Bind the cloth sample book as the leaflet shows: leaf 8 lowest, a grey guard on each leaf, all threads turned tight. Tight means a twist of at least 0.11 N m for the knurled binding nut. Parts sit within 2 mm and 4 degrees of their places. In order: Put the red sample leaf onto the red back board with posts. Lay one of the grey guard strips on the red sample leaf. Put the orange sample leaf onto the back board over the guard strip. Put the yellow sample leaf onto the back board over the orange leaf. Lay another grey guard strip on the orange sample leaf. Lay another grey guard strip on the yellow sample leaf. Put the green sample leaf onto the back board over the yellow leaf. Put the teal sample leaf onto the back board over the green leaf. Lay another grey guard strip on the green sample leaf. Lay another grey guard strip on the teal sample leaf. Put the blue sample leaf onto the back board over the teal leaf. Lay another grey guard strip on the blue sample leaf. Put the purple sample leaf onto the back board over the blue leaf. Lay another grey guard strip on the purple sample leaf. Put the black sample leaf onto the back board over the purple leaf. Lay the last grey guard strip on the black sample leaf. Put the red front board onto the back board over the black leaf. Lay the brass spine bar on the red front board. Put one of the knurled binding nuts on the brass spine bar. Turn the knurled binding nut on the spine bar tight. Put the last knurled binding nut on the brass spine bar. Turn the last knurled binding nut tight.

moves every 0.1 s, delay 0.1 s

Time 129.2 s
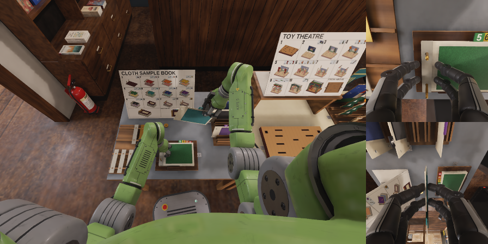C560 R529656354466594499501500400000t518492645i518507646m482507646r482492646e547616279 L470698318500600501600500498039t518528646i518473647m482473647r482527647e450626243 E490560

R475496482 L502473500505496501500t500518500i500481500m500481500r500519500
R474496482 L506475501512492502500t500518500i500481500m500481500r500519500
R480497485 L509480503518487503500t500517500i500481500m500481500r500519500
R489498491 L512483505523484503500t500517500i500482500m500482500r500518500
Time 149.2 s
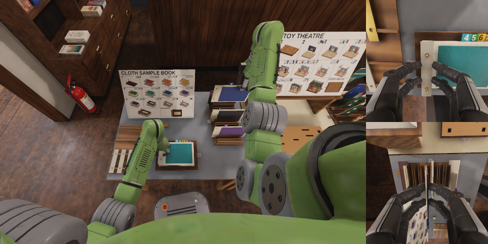C560 R572638379500600500501500400000t519493647i518508647m482508646r482493646e557593305 L470696318500600500600500498019t518516646i518482646m482482646r482517646e450629243 E490560

hold
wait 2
L499506499
L499512499
L499510499
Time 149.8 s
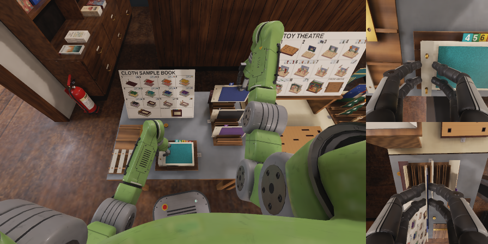C560 R572638379500600500501500400000t519493647i518508647m482508646r482493646e557593306 L470698318500600500600500499019t518516646i518482646m482482646r482517646e450629244 E490560

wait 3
Rr500518491 Lt500494498i500510497m500510497r500491497
L500499499t500499500i500501500m500501500r500499500
Lt500501500i500499500m500499500r500501500
L500498499t500501500i500499500m500499500r500501500
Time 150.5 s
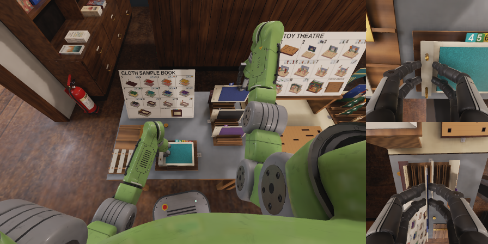C560 R572638379500600500501500400000t519493647i518508647m482508646r482493646e557593306 L470699318500600500600500499021t518518646i518481647m482481646r482518646e450630244 E490560

L499498499t500502500i500498500m500498500r500502500
R498499498 L499496499t500503500i500498500m500498500r500502500
R490499495 L499491499t500509500i500492500m500491500r500509500
R479499492500500501500 L500483499501499500500t500514500i500487500m500486500r500514500
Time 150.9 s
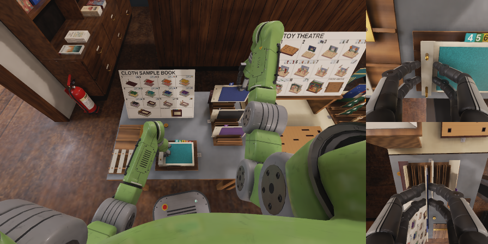C560 R572638379500600500501500400000t519493647i518508647m482508646r482493646e556593305 L470698318500600500600500498027t518521647i518478647m482479646r482521646e450629243 E490560

R464499487500500503500 L502476499505497500500t500517500i500483500m500482500r500518500
R453500483500500504500 L504473501509494501500t500518500i500481500m500481500r500519500
R447501481500500504500 L507476503516489503500t500518500i500481500m500481500r500519500
R445500481500500504500 L510480505523484503500t500518500i500481500m500481500r500519500
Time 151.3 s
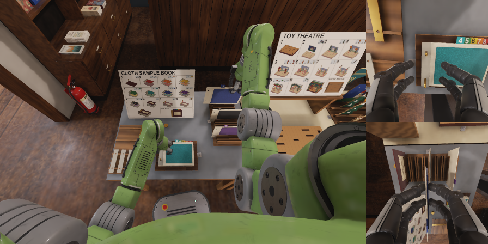C560 R556638374496600500501500400000t519493647i518508647m482508646r482493646e550597299 L471688319499600509600501505067t518542647i518459647m482459647r482541647e449628238 E490560

R445500481500500504500 L512483505526482502500t500517500i500481500m500482500r500519500
R448502481500500505500 L512484506527483500500t500516500i500481500m500482500r500519500
R458511479499500507500 L513484507528484497500t500518500i500482500m500482500r500518500
R470521477499500511500e498520479 L513485507529485494500t500517497i500482496m500482496r500518496e490503488
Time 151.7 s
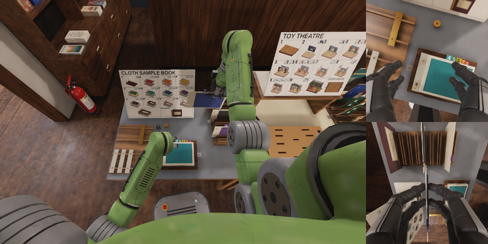C560 R535639367491600501501501400000t519493647i518508647m482508646r482493646e544602292 L476681323490590542596497529114t518564647i518435647m482435647r482565647e444631228 E490560

R485534473499500515500 L513485506529486491500t500513496i500488496m500487496r500513496
R494540471500500517500 L512485506529488489500t500509496i500493496
R492532469500500514500 L512485506528490486500m500496498
R483519470500500509500 L512486507527491483500m500499499r500501499
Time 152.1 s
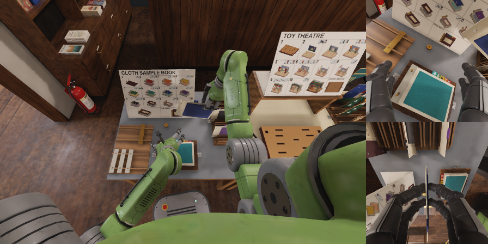C560 R528653356472596500501500400000t519493647i518508647m482508646r482493646e546614280 L481674327490568572587471540126t518581643i518420643m482420644r482580643e436632223 E490560

R479507475500500505500 L511486506527492481500t500499500
R480501482 L510487507527493480500
R488498490 L510487507526495478500
R496499496499500500500 L510488507524497477500
